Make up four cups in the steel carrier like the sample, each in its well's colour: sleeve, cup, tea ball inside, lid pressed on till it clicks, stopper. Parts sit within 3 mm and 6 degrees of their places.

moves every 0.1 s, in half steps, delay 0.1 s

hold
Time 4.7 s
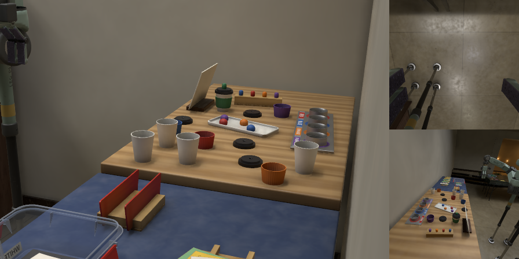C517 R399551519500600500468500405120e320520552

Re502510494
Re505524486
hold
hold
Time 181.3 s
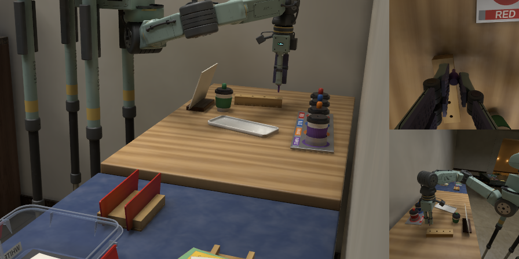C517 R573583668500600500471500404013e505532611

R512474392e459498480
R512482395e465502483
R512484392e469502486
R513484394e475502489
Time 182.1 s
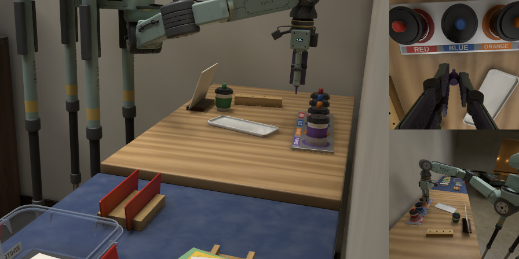C517 R579574621500600501471501404013e492532605

R512484392e506498503
R513486394e511496507
R512488392e522496510
R512490392e529498515
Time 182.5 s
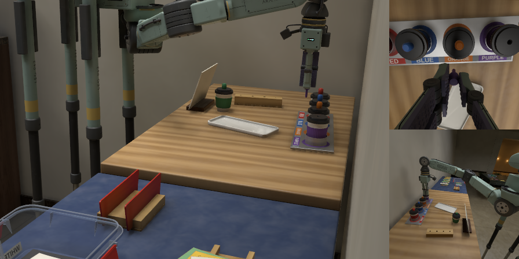C517 R581570597500600501471501404013e494531606

R512498399e536502519
R513508410e541504523
R509522440
R507532471
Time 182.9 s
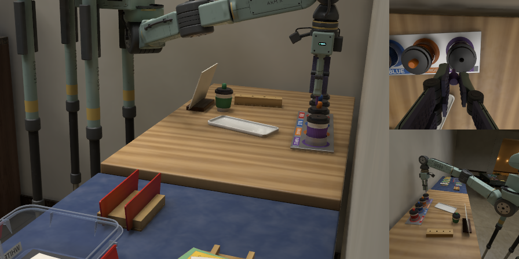C517 R583571577500600501471501404013e502532610

R504524491
hold
hold
hold
hold
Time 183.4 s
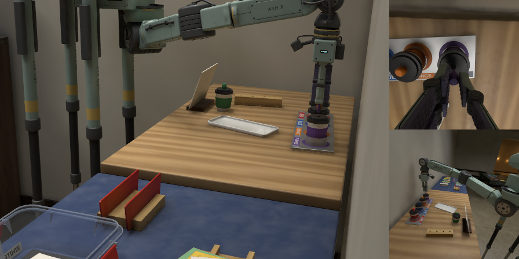C517 R584574575500600500471500404013e503534610

R502516499
R503532501
R503536501
R501528502
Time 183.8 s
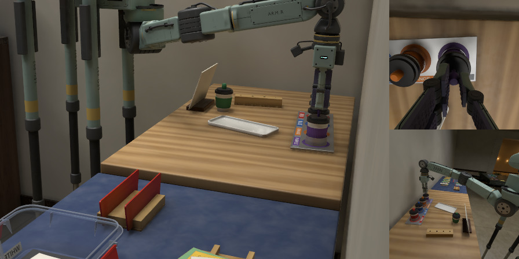C517 R584579575500600500471500404013e503536609

R500530500
R502530499
R499522498
hold
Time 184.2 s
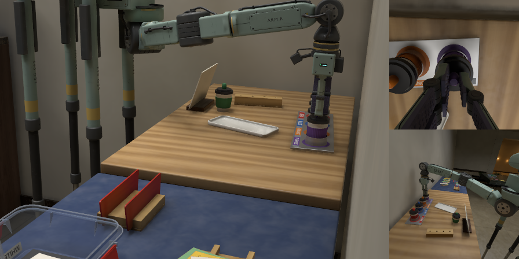C517 R584583575500600500471500404013e502538608

hold
R500508500
R500502500501500502514
hold
R499500498
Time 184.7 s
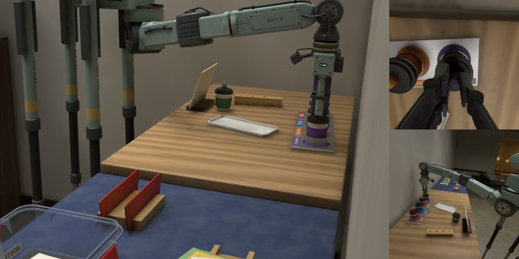C517 R584583575500600500472500404013e502538608

R499498498
hold
hold
R500498500
R500484500
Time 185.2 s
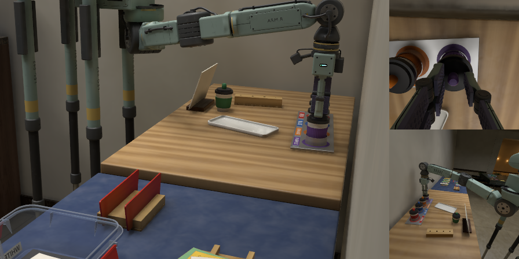C517 R584583574500600500472500404027e502538608

R500466500
R498442501
R495422503500500500540e508456518
R487416505499500498540e500452512
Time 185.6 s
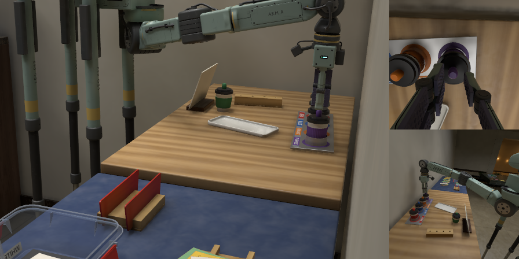C517 R584576574500600500471500404027e504535610

R477426508500500500540e487462505
R470450508500500500540e473476492
R471474510500500500538e463486487
R481490506
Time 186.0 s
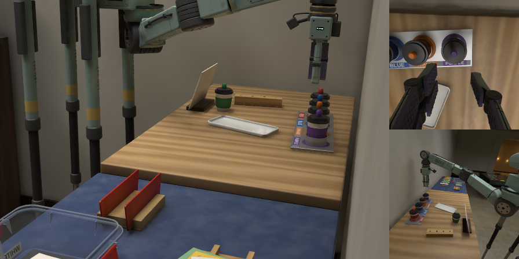C517 R580560576500600500472500404051e501527611

hold
R500502500
hold
hold
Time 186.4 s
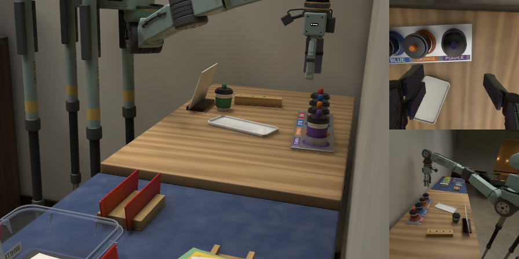C517 R577559577500600500472500404080e498526609

hold
hold
hold
hold
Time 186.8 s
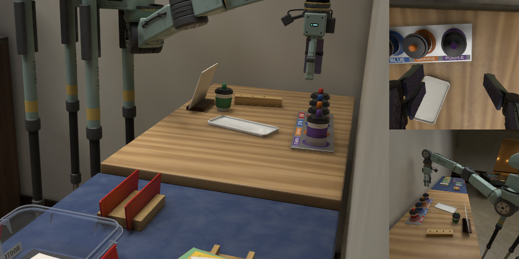C517 R577559577500600500472500404080e498526609

hold
hold
hold
hold
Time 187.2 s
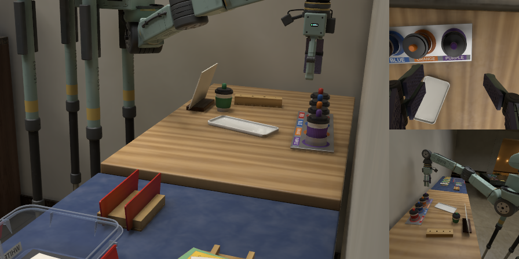C517 R577559577500600500472500404080e498526609

done
